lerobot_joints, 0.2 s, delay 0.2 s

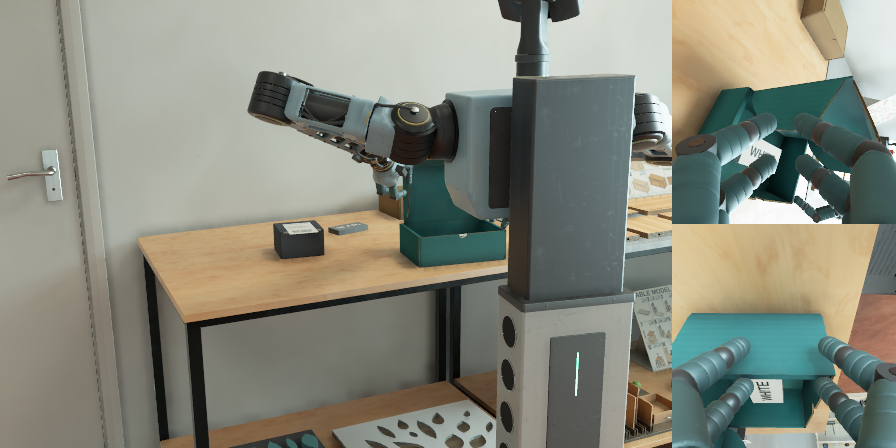R joints 63 51 -73 96 96 -69 -145, 484 -142 86, -2 47 -88, -100 -4 -1, 50, tips 19 -33 131, 19 33 131, -19 33 131, -19 -33 131. L joints 127 63 -142 133 -149 27 59, 496 138 201, 68 -46 -57, 31 -52 80, 12, tips 18 15 130, 19 -13 130, -19 -13 130, -19 17 130. Torso joints 693. Base. Camera -1297 642 545, 96 -18 -23, -19 -98 -3
{"right_j1.pos": 63.5, "right_j2.pos": 51.2, "right_j3.pos": -73.3, "right_j4.pos": 95.7, "right_j5.pos": 96.0, "right_j6.pos": -69.4, "right_j7.pos": -144.8, "right_grip.pos": 45, "right_thumb_x.pos": 18.6, "right_thumb_y.pos": -32.9, "right_thumb_z.pos": 131.2, "right_index_x.pos": 18.6, "right_index_y.pos": 33.5, "right_index_z.pos": 131.0, "right_middle_x.pos": -18.6, "right_middle_y.pos": 33.2, "right_middle_z.pos": 131.0, "right_ring_x.pos": -18.6, "right_ring_y.pos": -33.1, "right_ring_z.pos": 131.0, "left_j1.pos": 127.5, "left_j2.pos": 63.4, "left_j3.pos": -142.1, "left_j4.pos": 133.3, "left_j5.pos": -149.4, "left_j6.pos": 27.0, "left_j7.pos": 58.8, "left_grip.pos": 11, "left_thumb_x.pos": 18.4, "left_thumb_y.pos": 14.9, "left_thumb_z.pos": 130.1, "left_index_x.pos": 18.6, "left_index_y.pos": -13.2, "left_index_z.pos": 129.9, "left_middle_x.pos": -18.6, "left_middle_y.pos": -13.4, "left_middle_z.pos": 129.6, "left_ring_x.pos": -18.6, "left_ring_y.pos": 17.2, "left_ring_z.pos": 129.7, "t1.pos": 692.8, "forward.pos": 0.0, "left.pos": 0.0, "turn_left.pos": 0.0}

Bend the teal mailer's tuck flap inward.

{"right_j1.pos": 63.1, "right_j2.pos": 50.4, "right_j3.pos": -74.5, "right_j4.pos": 95.5, "right_j5.pos": 94.1, "right_j6.pos": -68.8, "right_j7.pos": -143.5, "right_grip.pos": 45, "right_thumb_x.pos": 18.6, "right_thumb_y.pos": -33.1, "right_thumb_z.pos": 131.2, "right_index_x.pos": 18.6, "right_index_y.pos": 32.9, "right_index_z.pos": 131.7, "right_middle_x.pos": -18.6, "right_middle_y.pos": 35.3, "right_middle_z.pos": 132.3, "right_ring_x.pos": -18.6, "right_ring_y.pos": -29.5, "right_ring_z.pos": 131.4, "left_j1.pos": 125.1, "left_j2.pos": 60.9, "left_j3.pos": -145.9, "left_j4.pos": 117.1, "left_j5.pos": -83.2, "left_j6.pos": 7.8, "left_j7.pos": -21.4, "left_grip.pos": 18, "left_thumb_x.pos": 18.4, "left_thumb_y.pos": 18.0, "left_thumb_z.pos": 130.6, "left_index_x.pos": 18.6, "left_index_y.pos": -18.2, "left_index_z.pos": 131.2, "left_middle_x.pos": -18.6, "left_middle_y.pos": -18.2, "left_middle_z.pos": 130.9, "left_ring_x.pos": -18.6, "left_ring_y.pos": 17.9, "left_ring_z.pos": 130.8, "t1.pos": 690.7, "forward.pos": 0.1, "left.pos": 0.1, "turn_left.pos": 0.0}
